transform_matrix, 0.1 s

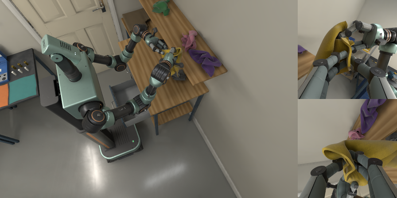R 604 -25 1385, 65 66 -38, -18 -36 -92, 0, tips 0 -7 146, 12 7 147, -12 9 147. L 559 27 1359, 29 -96 -4, -87 -28 40, 2, tips 0 12 147, 12 -8 149, -12 -7 148. Base. Camera 277 -608 2148, 10 43 -90, 93 -35 -6
right matrix: 0.737 -0.181 0.651 0.604 -0.666 -0.355 0.656 -0.025 0.112 -0.917 -0.383 1.385; gripper: 0.000; thumb: 0.000 -0.007 0.146; index: 0.012 0.007 0.147; middle: -0.012 0.009 0.147
left matrix: 0.391 -0.873 0.293 0.559 0.084 -0.283 -0.956 0.027 0.917 0.398 -0.037 1.359; gripper: 0.002; thumb: 0.000 0.012 0.147; index: 0.012 -0.008 0.149; middle: -0.012 -0.007 0.148
base: 0.000 0.000 0.000

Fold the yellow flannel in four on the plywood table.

right matrix: 0.737 -0.182 0.651 0.604 -0.667 -0.354 0.655 -0.025 0.111 -0.917 -0.382 1.385; thumb: 0.000 0.016 0.133; index: 0.012 -0.012 0.138; middle: -0.012 -0.009 0.138
left gripper: 0.000; thumb: 0.000 -0.010 0.136; index: 0.012 0.010 0.140; middle: -0.012 0.010 0.139
